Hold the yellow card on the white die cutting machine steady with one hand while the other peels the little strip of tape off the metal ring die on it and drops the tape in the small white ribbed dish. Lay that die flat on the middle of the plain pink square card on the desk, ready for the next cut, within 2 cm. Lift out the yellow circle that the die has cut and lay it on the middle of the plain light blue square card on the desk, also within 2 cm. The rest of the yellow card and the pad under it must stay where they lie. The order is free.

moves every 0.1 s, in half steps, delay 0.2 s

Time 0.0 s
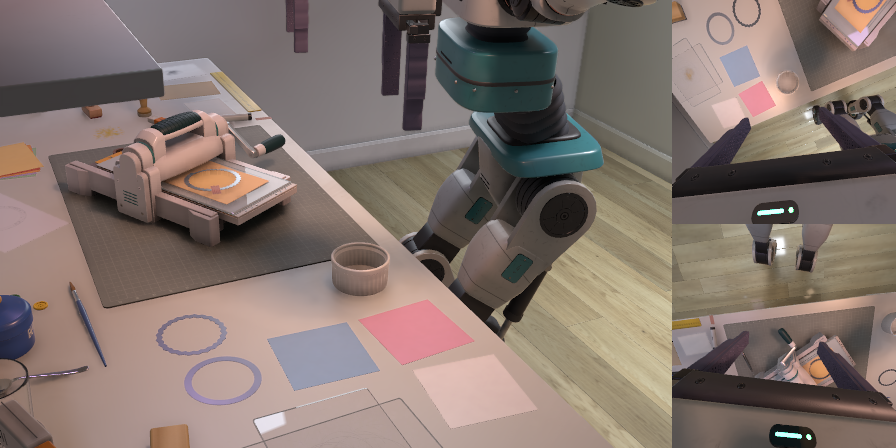C528 R479607636500600500516500401128e493546710 L520600527500600500484500599128e593551530

hold
Re507484499
Re517462498
Re526448496
Re532446493
Re535448488
Re536450486
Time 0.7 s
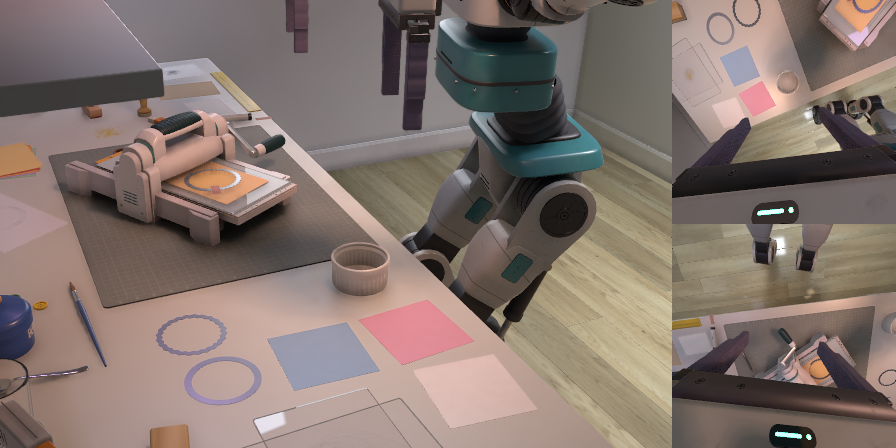C528 R479607636500600500516500401128e498536709 L520600527500600500484500599128e593551530

Re538454482
R501500499500500500460e538458479 L500502500500500500460
R501504489493508495460e517482492 L500514500500506500460e503502500
R498510477483518491460e491508511 L500532500500512500460e507504499
R499516472478524488500 L500554500500518500460e506520495
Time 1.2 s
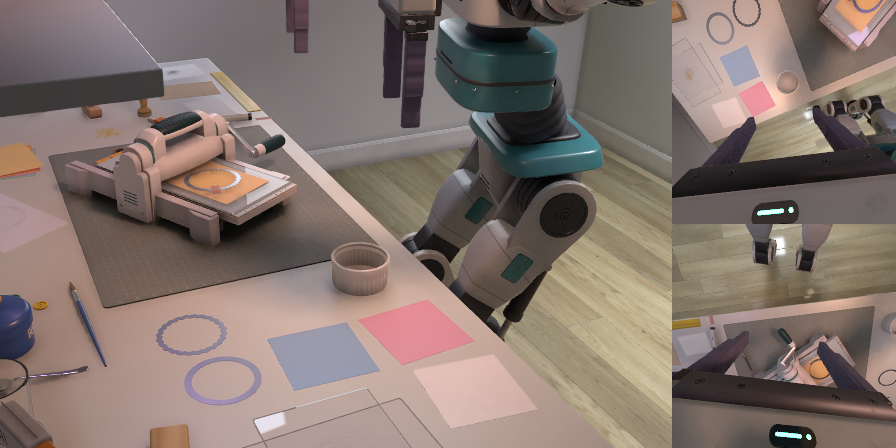C528 R479607635501600498514498401128e506526705 L521601527500600500486500599088e593551530

R500516467478526488460 L500570500500526500460
R500516465478526488460 L500582500500532500478
R500516465477526486460 L497590500500534500500
R499514466477526486460 L490592507500534500500
R497512467476524489460 L480588513500534500500
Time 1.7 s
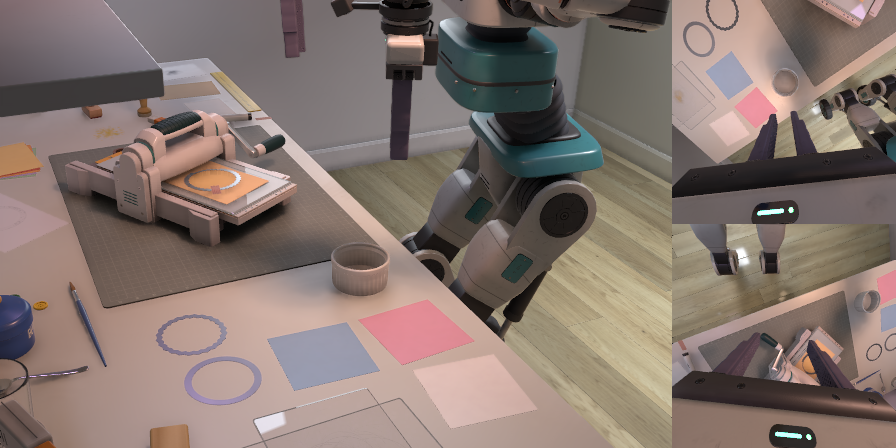C528 R479612626510596476488477403080e501531711 L520621527500600500511500599026e595562527

R499512469476524489460 L468578518500532500500
R497512470479524489467 L455562527500530500500e449630495
R497514470481522488500 L442546534499530501500
R497512470478522488500 L426526543499534501500e414588515
R496512469478524488500 L421516550500534500500e411556518
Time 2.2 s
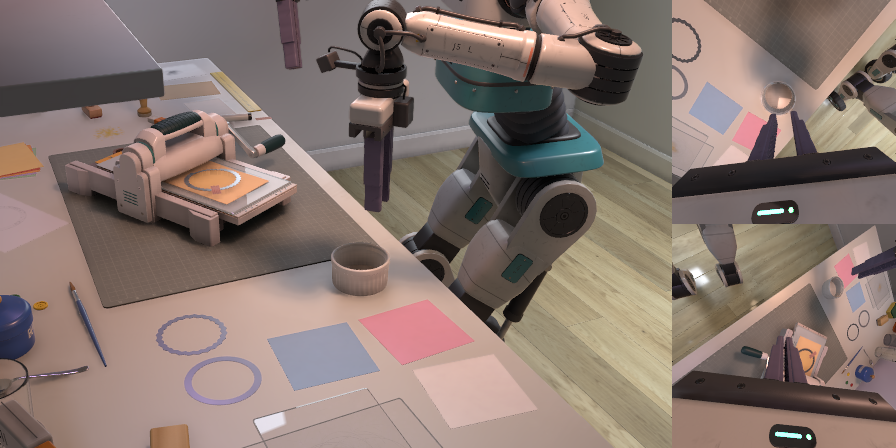C528 R478615617513587452461460417003e497536716 L508641534500600500544500590026e583588526

R495512467478526488500 L420504548499534501500e411522518
R496512466475526487500 L420500548499536501500e414500518
R496512469475526487500 L420498548500534500500e420494521
R494512470478526488500 L418498550501534501500e421490526
R494512470478526488500 L420500548500534503500e423494531
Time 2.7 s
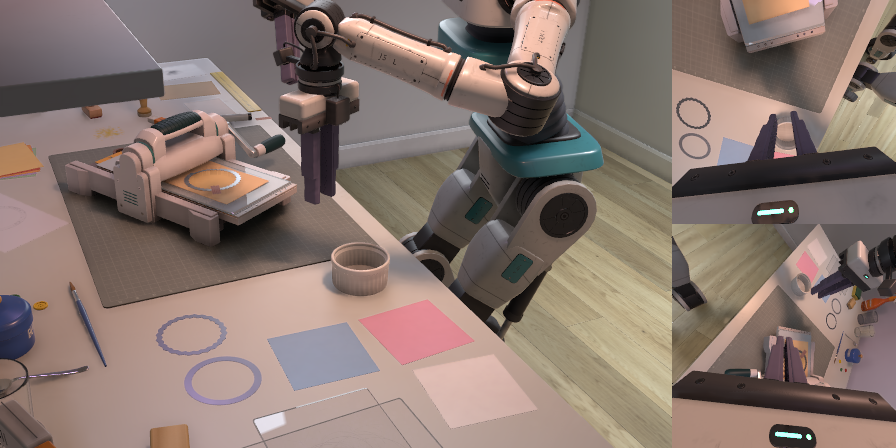C528 R477618609509574433440451438003e494542721 L488642547501600500569499573026e558595531

R494512470478526488500 L418500547500534503500e424498539
R493512471478524488500 L418500550500534500500
R493512468477524486500 L421500547499534501500
R492512470477526486500 L428500543500532503500
R493512471478526488500 L436500539500528503500
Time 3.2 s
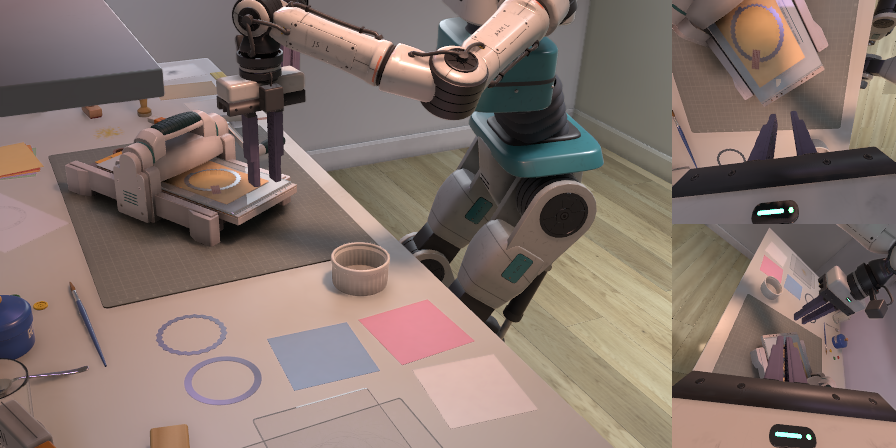C528 R475622600499558418421449465003e491549721 L466642560501600500589499546026e536593543

R491512473476526489500 L442500534500524503500
R490514474476526489500 L452500527501520501500
R489514475478526488500e488554492 L462500524500516500500
R489512475478526488500 L471500518499512501500
R488514478478526488500 L477500513500508503500
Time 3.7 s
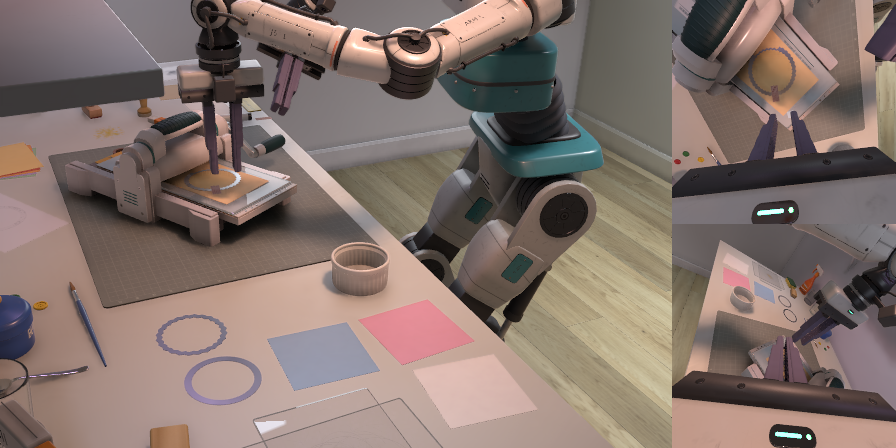C528 R473625593483540410411455497003e488560718 L451642569501600500597499526026e523590556

R488514478476524489500 L487500506501506501500
R487516477476524489500 L494500503500502500500
R486518478477526486500
R485518481477526486500 L500500500
R485518484476526489500
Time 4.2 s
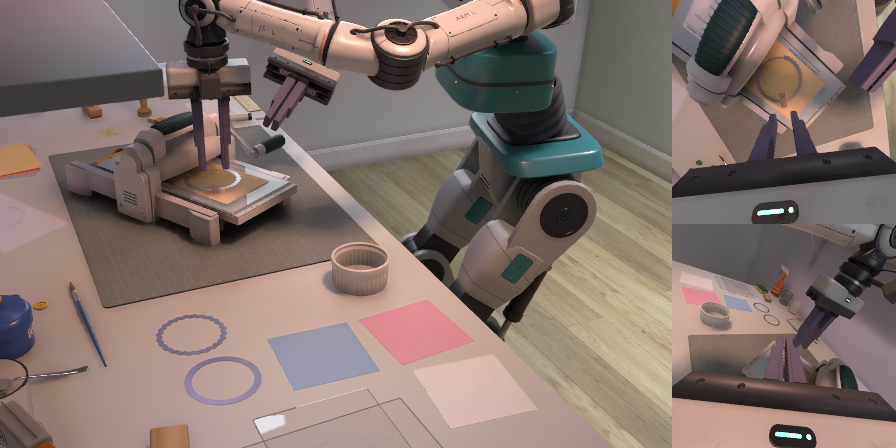C528 R469630587465524409409470528003e486580714 L447642571500600500598500521026e520589559

R485518484476526489500
R484518485478526488500
R485520486478526488500
R485522486478524488500
R484524488481520491500
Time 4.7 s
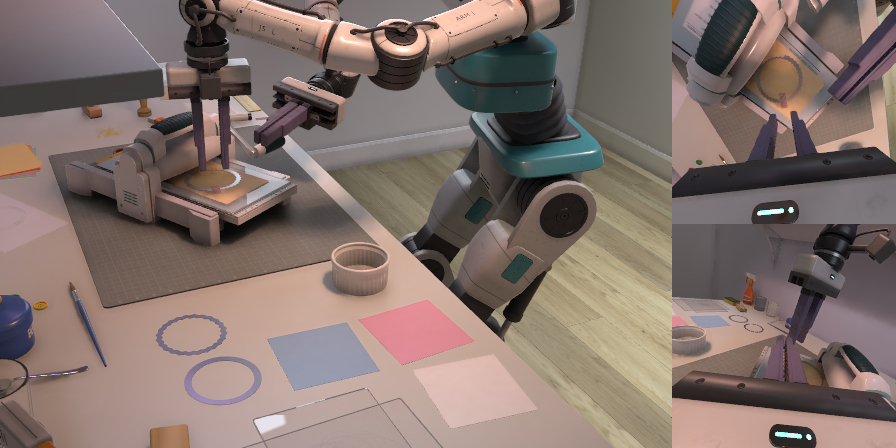C528 R465635582445510417417489554003e491600707 L448642571500600500598500521026e520589559

R482526486486516494500
R485526484
R489524485499502499500
R492520491
R495514494
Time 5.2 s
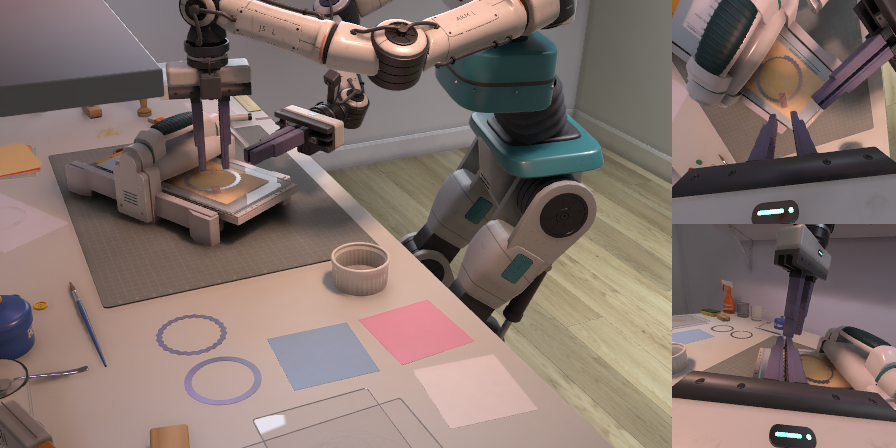C528 R461642578436505423423500564003e498611700 L448642571500600500598500521026e520589559

hold
hold
R500500500
hold
R499506499 L500506500
R496520498500498500500 L500520503
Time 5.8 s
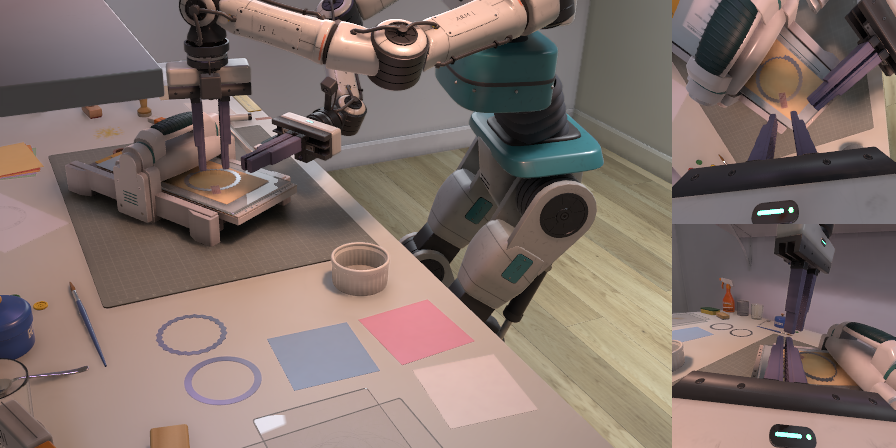C528 R460644577436505423423500564003e498611699 L448642571500600500598500521026e520589559

R494530497e507506493 L500532503
R493532495500498500500 L501540504500498500500
R493526493500498500500 L501540504
R495520494 L500534503
R496514496 L500526500
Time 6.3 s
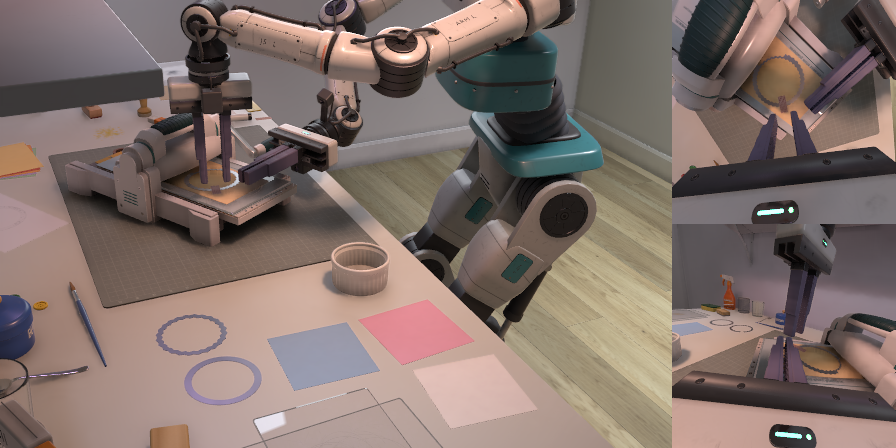C528 R458650576437505422422500563003e501614696 L448650572500600500597500522026e521593559

R497510497 L500518500
R499508499 L501514501500498500500
R500514500 L500508500
R500520500 L500504500
R501520501
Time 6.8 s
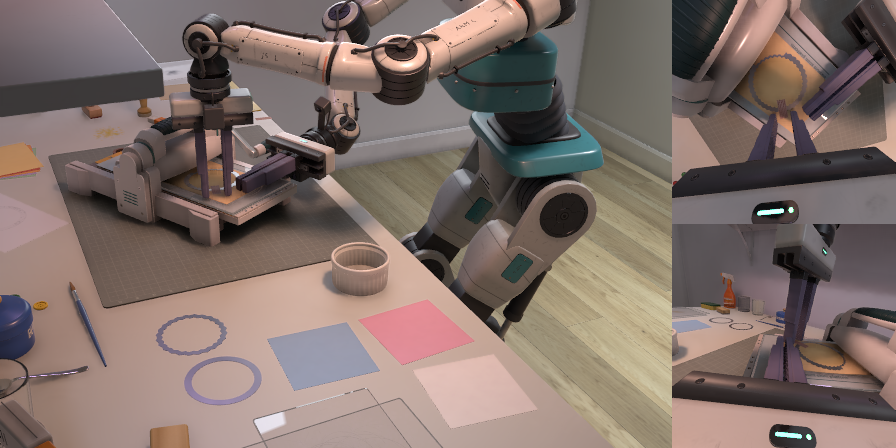C528 R458652575437504422422500563003e502615695 L448655572500600500597500523026e521596560

L499502499
L497502497500500500487
hold
hold
hold
hold
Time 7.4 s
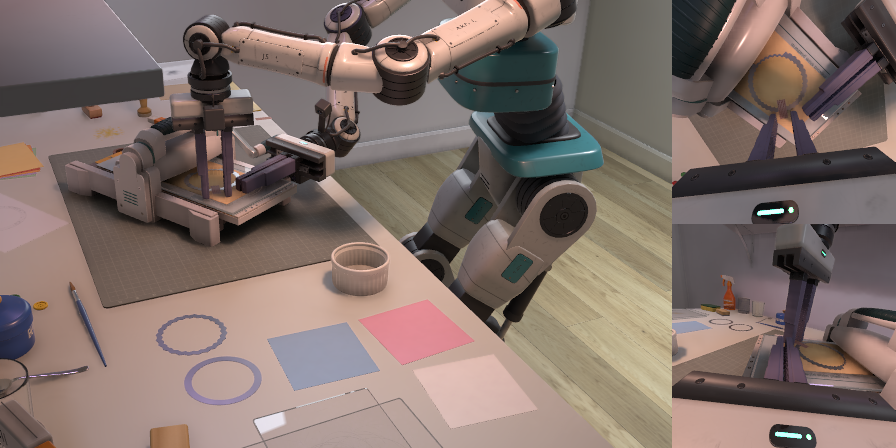C528 R458652575437503422422500563003e503616694 L448655572500600500597500523018e521596560

hold
hold
hold
hold
hold
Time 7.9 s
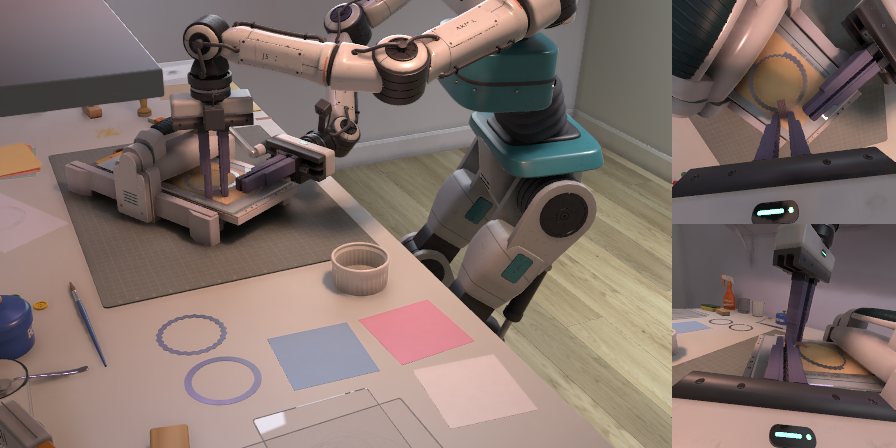C528 R458652575437503422422500563003e503616694 L448655572500600500597500523015e521596560

hold
hold
L499500499
L499496499
L499492499
L499486499
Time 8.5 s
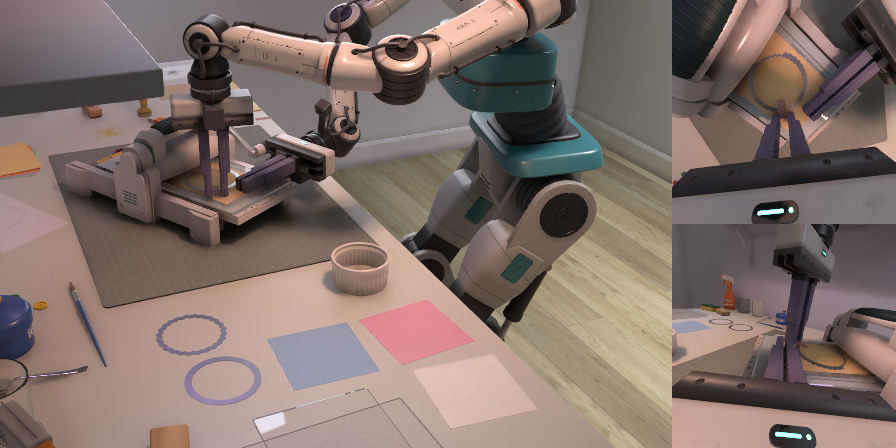C528 R458652575437503422422500563003e503616694 L448655572500600500597500523015e521595560

L499480499
L499476501
L499474501
L499474499
L499484499
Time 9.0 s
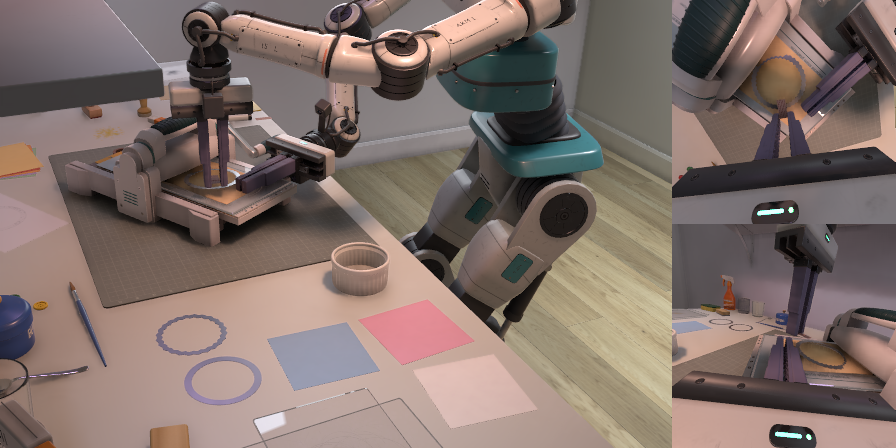C528 R458652575437503422422500563003e503616694 L448648572500600500597500523015e521593559

hold
hold
L513502491
L529502479
L546504467500496500500
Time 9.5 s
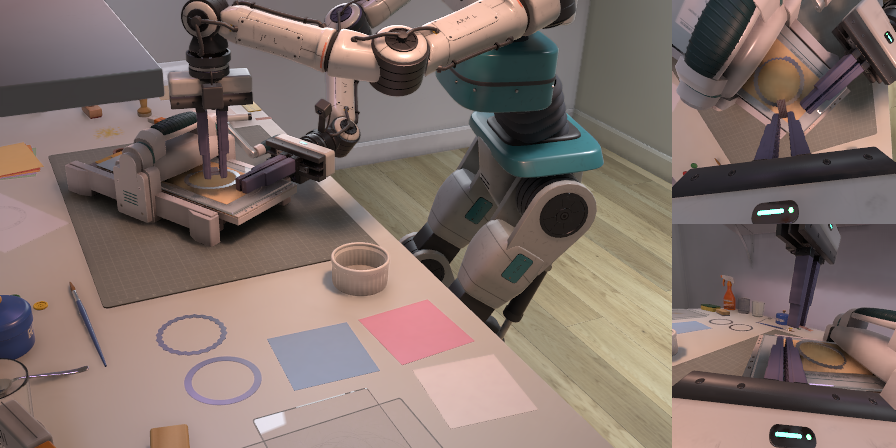C528 R458652575437503422422500563003e503616694 L449646571500600500597500523015e521592558

L554504459500490500500
L568504452501480499500e564508440
L576504447501470499500
L579506445501466499500
L581506443501464499500
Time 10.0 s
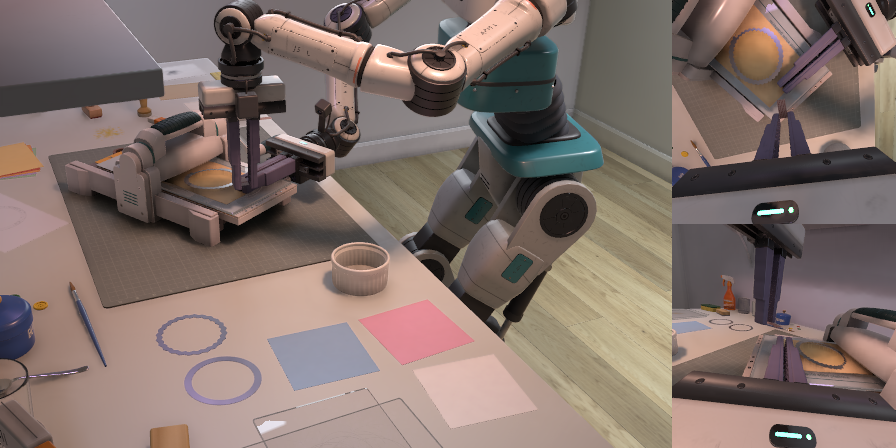C528 R458652575437503422422500563003e503616694 L466647560499600500593501537015e537595543

L581504443500464497500
L581504443500466497500
L579504445501466499500
L579504445501464499500
L579504445501464499500
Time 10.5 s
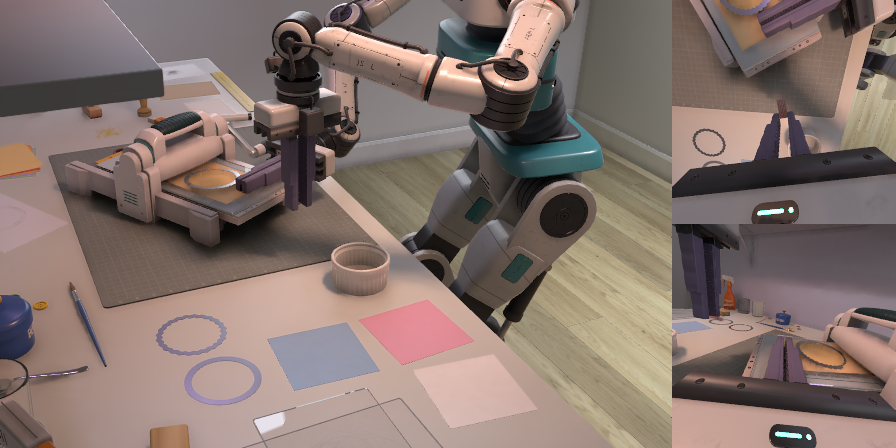C528 R458652575437503422422500563003e503616694 L488647544499600500575501566015e561594530

L578506446501466499500
L572516451501472499500
L559530458501478499500
L538546474500486497500
L518556487
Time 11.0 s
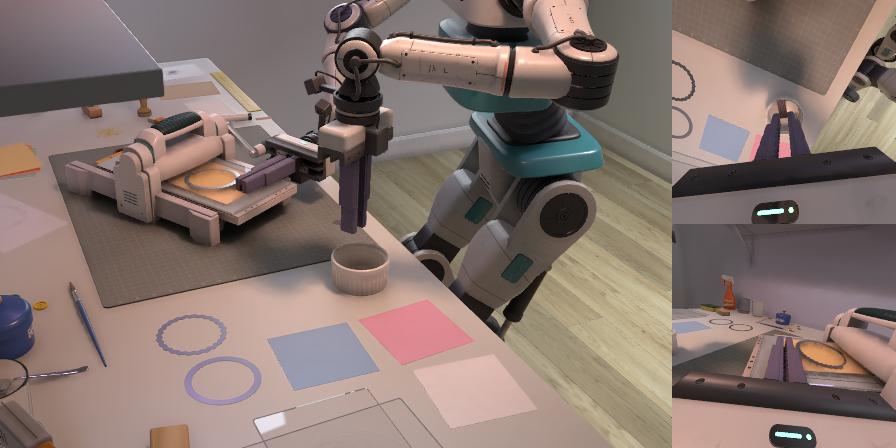C528 R458652575437503422422500563003e503616694 L508651531499600500553500585015e583583525

L506556495
L500550497
L499540499
L500532500
L499522499
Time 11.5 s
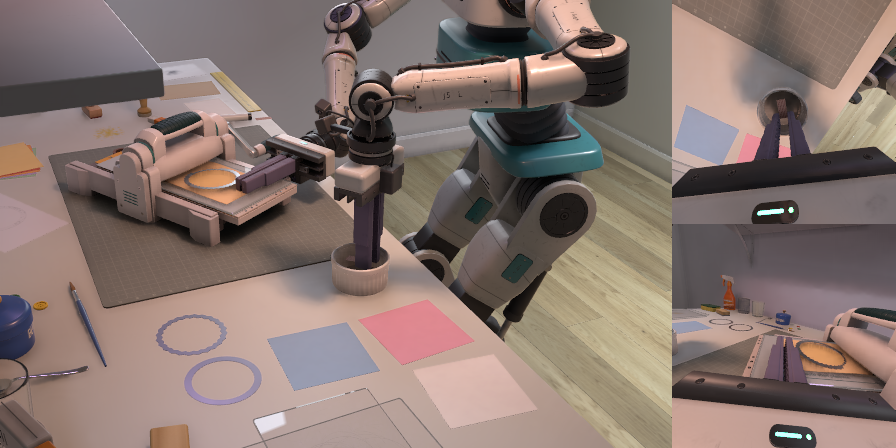C528 R458652575437503422422500563003e503616694 L511664529500600500551500586015e584584525

L499514499500500500507
hold
hold
hold
L499502499
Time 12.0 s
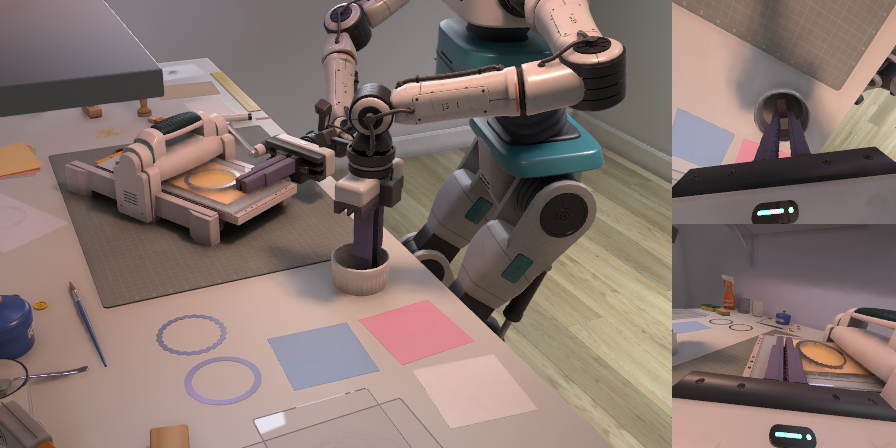C528 R458652575437503422422500563003e503616694 L511667529500600500551500586015e584585525

hold
hold
hold
L499484501
L499462501
L499442499
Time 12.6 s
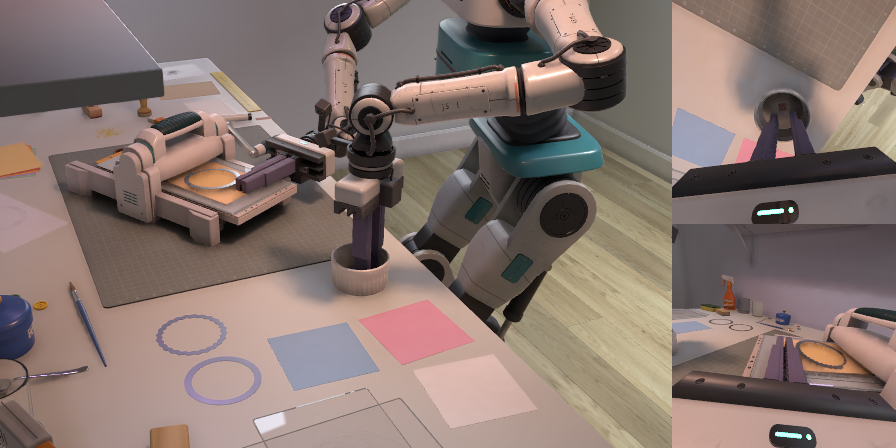C528 R458652575437503422422500563003e503616694 L511666529500600500551500586022e584585525

L496432501500498500500
L478430514500492500500
L456436529500484500500
L434462543501478499500e429538508
L419490554501474499500
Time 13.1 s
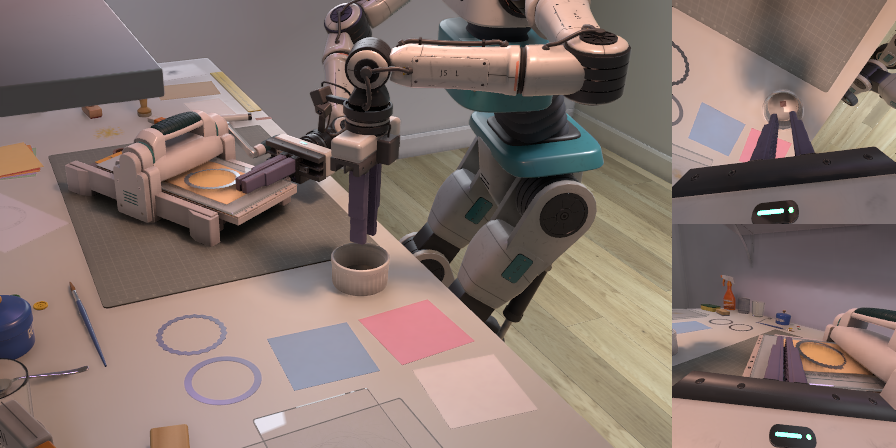C528 R458652575437503422422500563003e503616694 L506648532499600500545501589022e581585525

L412502561500474500500
L415504561500474500500
L413502559500474500500
L413502559500476500500
L415502561500476500500
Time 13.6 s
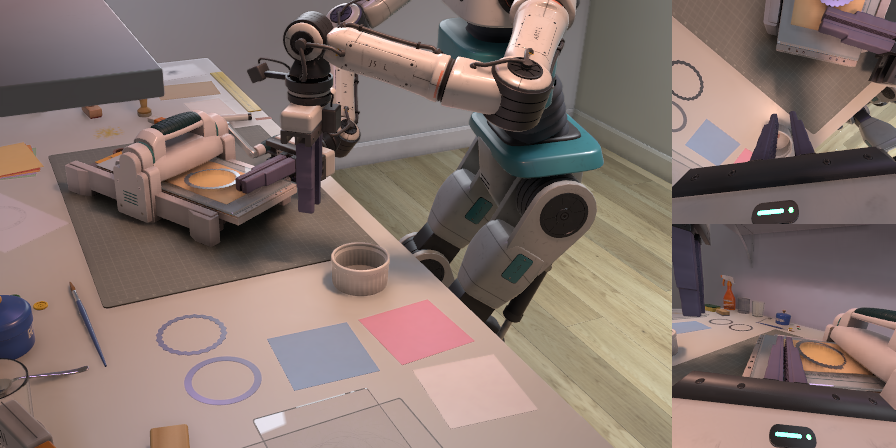C528 R458652575437503422422500563003e503616694 L483647548500600500522500598022e555596533

L415502558499476501500
L419502554499476501500
L425502551499478501500
L431502546500480503500
L438502542501484501500
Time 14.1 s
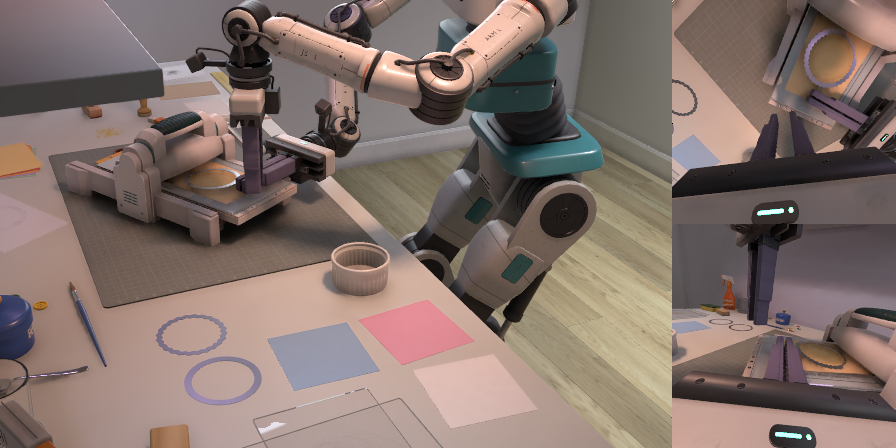C528 R458652575437503422422500563003e503616694 L461646564501600500499500600022e532597548

L447502534500490500500
L456502529499496501500
L465502524
L472502517
L480502513
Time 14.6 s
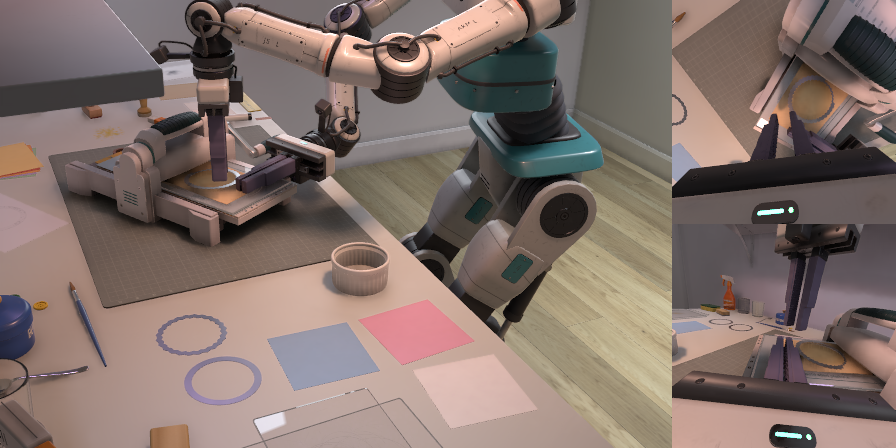C528 R458652575437503422422500563003e503616694 L448646574500600500491500600022e520594561

L485502508
L491502502
hold
hold
R501522501 L497514500
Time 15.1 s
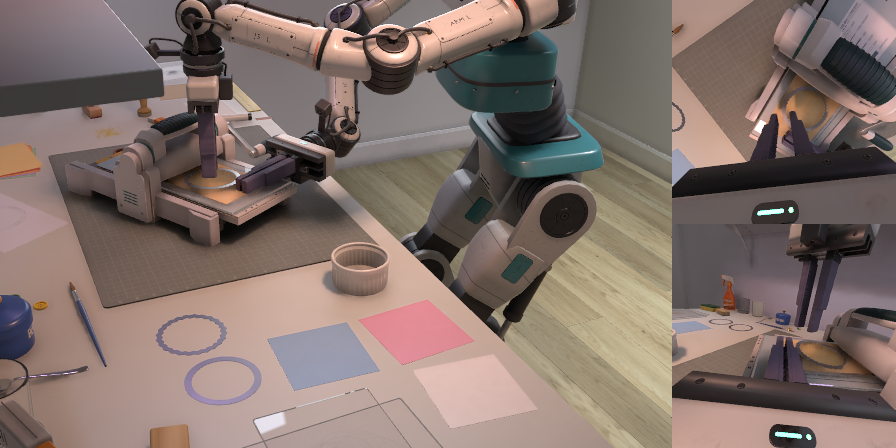C528 R458652575437503422422500563003e503616694 L445647576500600500491500600022e517593564

R500526503 L497528500
R500530503 L499534501
R500534503 L499530499
R500538503 L499524499
R500542503 L499518499
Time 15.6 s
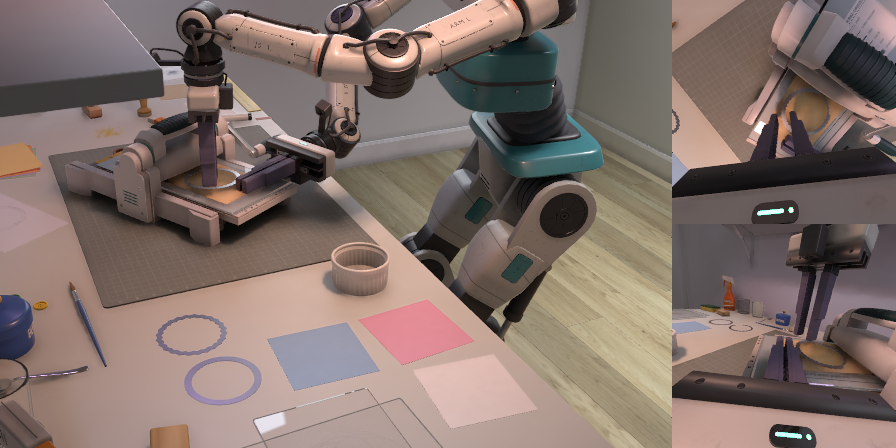C528 R458652575437502422422500563003e503616694 L445652576500600499491500600022e518596565

R500544503 L496514498
R500548503
R500552503 L497508497
R500554503 L497506497
L496506496501500499494
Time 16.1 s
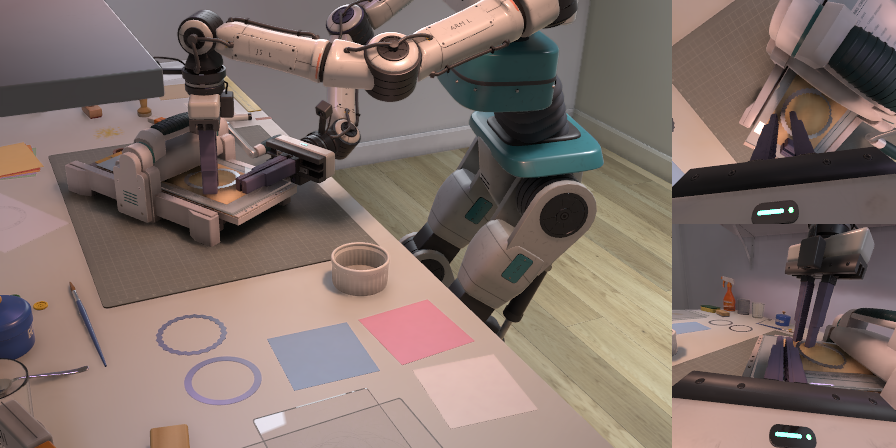C528 R458652575437501422422499563003e504617694 L445655576500600499491501600022e518597565

hold
hold
L496504498
L496504498500500500494
hold
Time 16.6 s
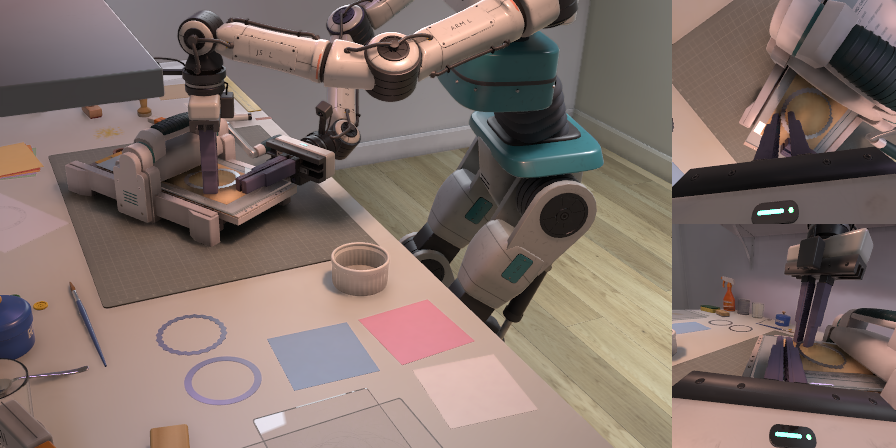C528 R458652575437501422422499563003e504617693 L445655576500600500491500600016e518597565

L496506498501498499496
hold
L496506498501500499496
hold
hold
L496506496500498500500
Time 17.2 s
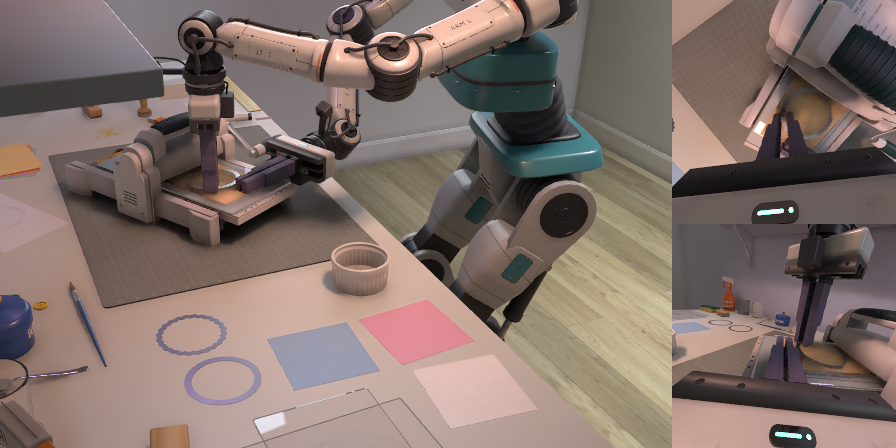C528 R458652575437501422422499563003e504617693 L445654576500600500492500600011e518597565

L499506493
R500554506 L500506492501496499500
L502508490
R498554507 L502508487
L504508486499496499500
R497556508 L505508485
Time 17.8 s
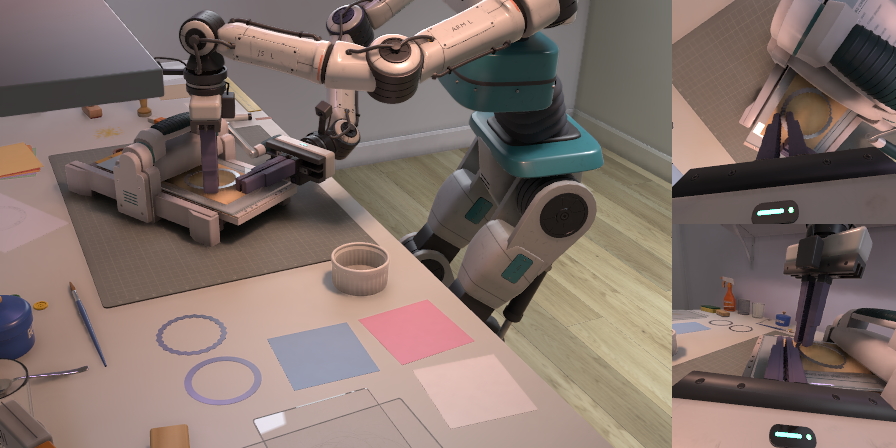C528 R458652575437501422422500563003e504617693 L445654576499600501491499600011e519597564

L505508485499496496500
L505508485
hold
hold
R495556510 L506508486
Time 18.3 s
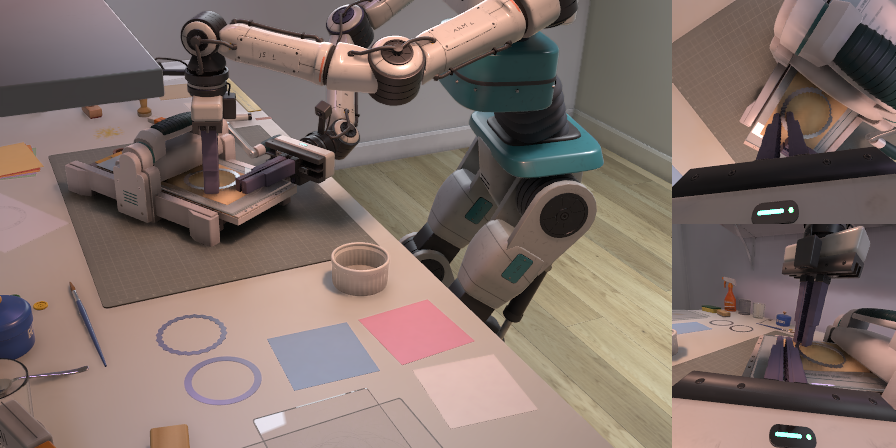C528 R458652575438501422422500562003e504617694 L445654576498600501489499599011e519598563

L508508488497496497500
R492556510 L509510489
L510510491
R491556511 L512510492
R490556509 L513512494499498493500
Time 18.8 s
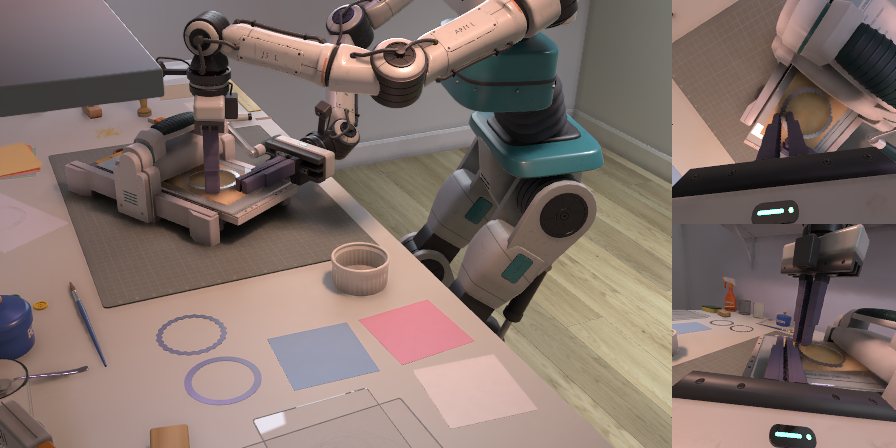C528 R458652575438501422422500562003e504617694 L446654575497600501488499599011e520598562

R488556511 L515512492
L516512494
hold
hold
hold
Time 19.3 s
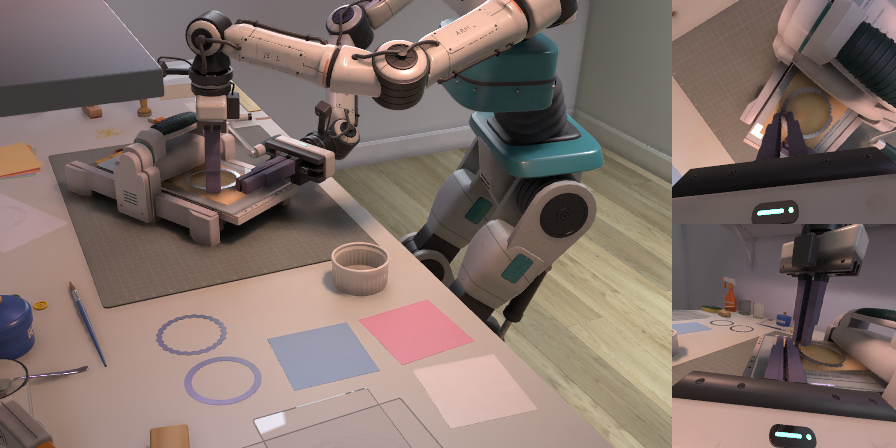C528 R458652575438501422422500562003e504617694 L446654575497600501487499599011e521599562

R485554511 L516512494499498493500
Le505498493
L516514494498496491500
L517512492
R484556512 L517512492500496492500
L519514494500496492500
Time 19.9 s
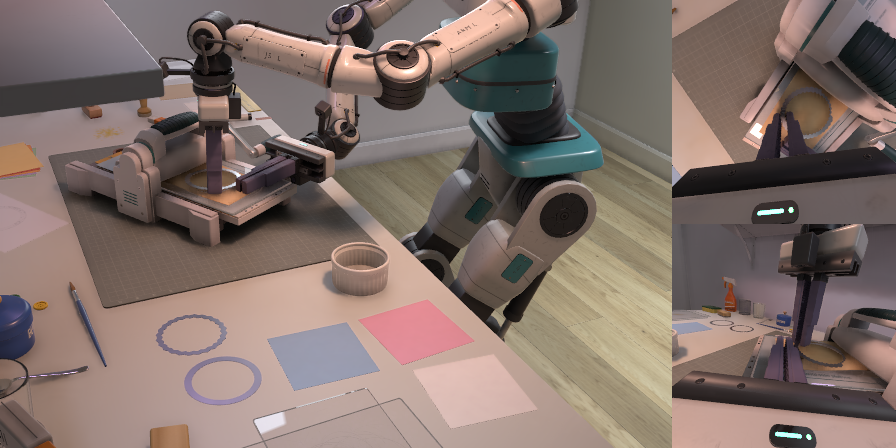C528 R458652575438501422422500562003e504616694 L447654575496600500484499599011e522598561

L519514494499496490500
R482556513 L519514494499496490500
hold
hold
hold
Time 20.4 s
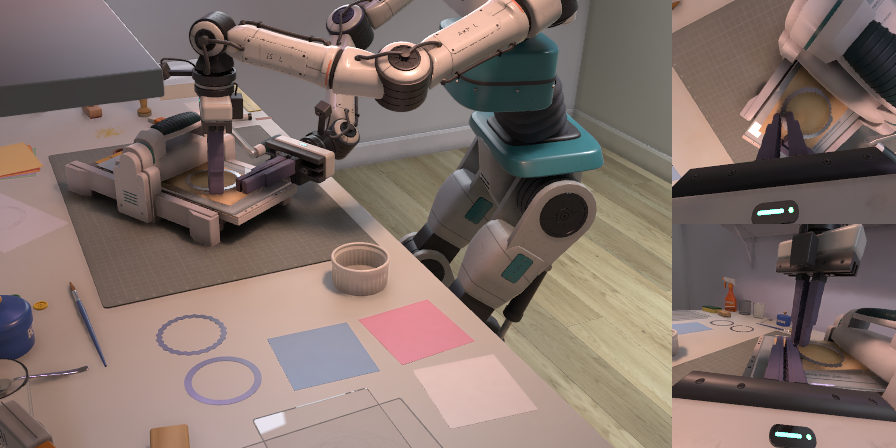C528 R458652575438501421421500562003e504617694 L447655575496600500480499598011e522599560

hold
R482556510 L516512497499498490500
L517514498
L517514498500498492500
L516514499500498492500
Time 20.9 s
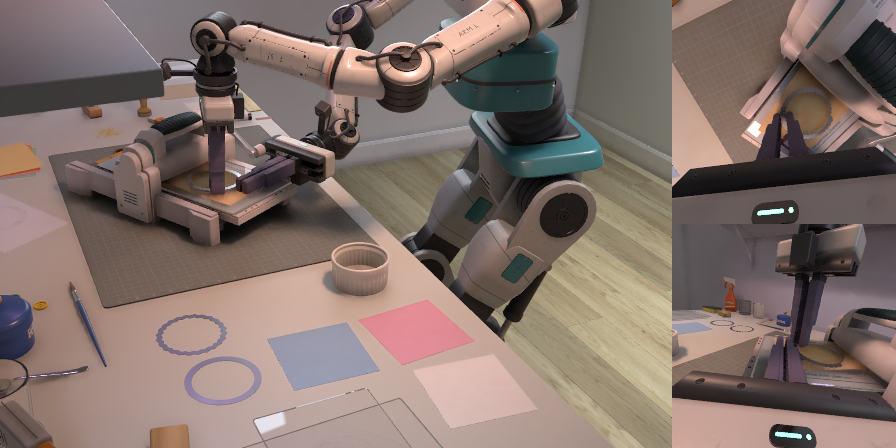C528 R458652575438501421421500562003e504617694 L448655575496600500479499598011e522599560

L517514501499498490500
R481556509 L517514501500496492500
L517514504
L515514502502498490500
L515514502
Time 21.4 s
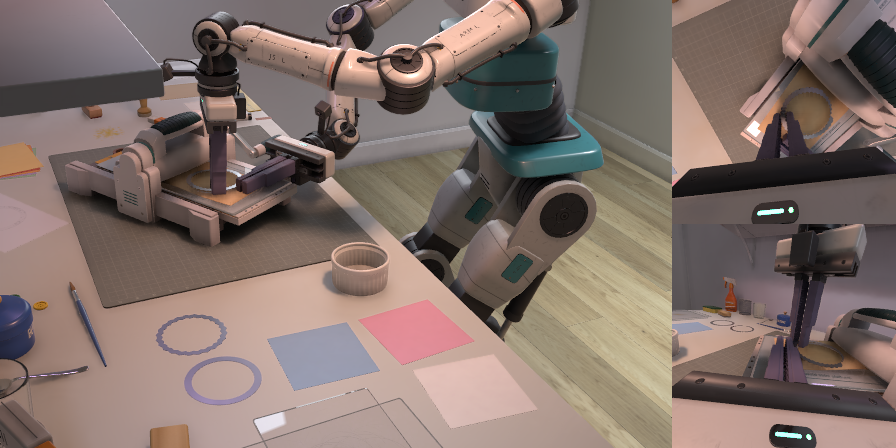C528 R458652575438501421421500562003e504616694 L448655575496600499476500597011e523600559

hold
hold
L515514502502500490500
L515514502502498490500
L517514501502496490500
L518514502502496490500
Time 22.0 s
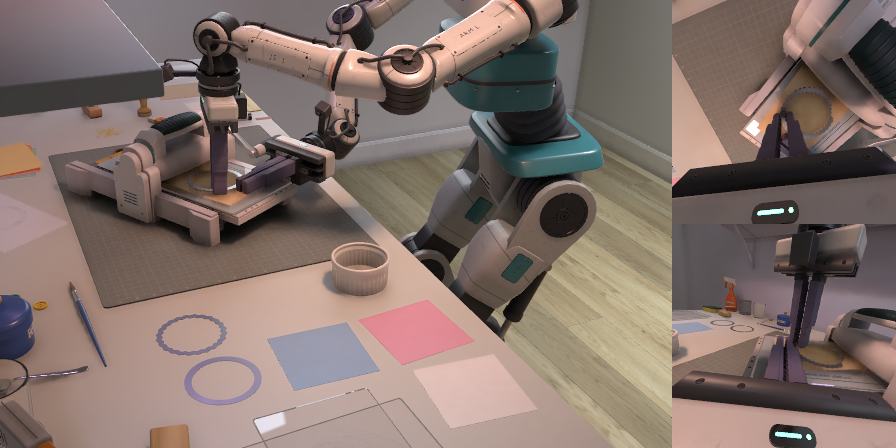C528 R458652575438501421421500562003e504616694 L448655575496600499475500597011e523600559

L520514501502496490500
L520514501502494490500
hold
hold
hold
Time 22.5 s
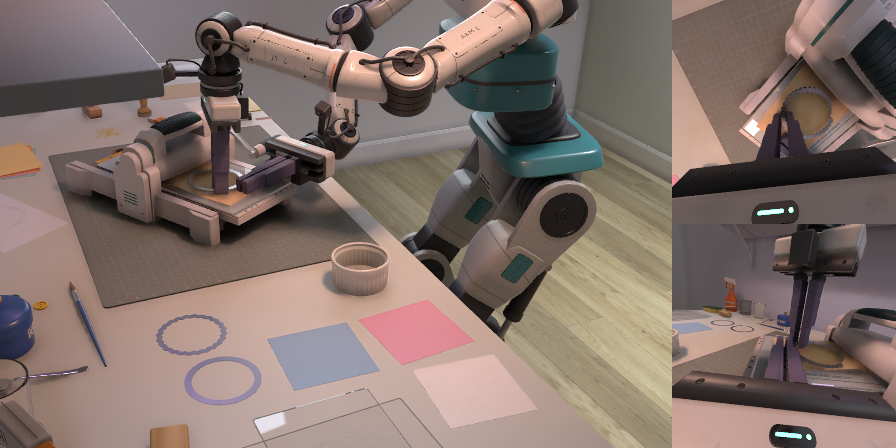C528 R458652575438501421421500562003e504616694 L449655575495600499471499596011e524601559

hold
L517514498
R481554512 L516514497
L517514495502498490500
R481556515 L517512492
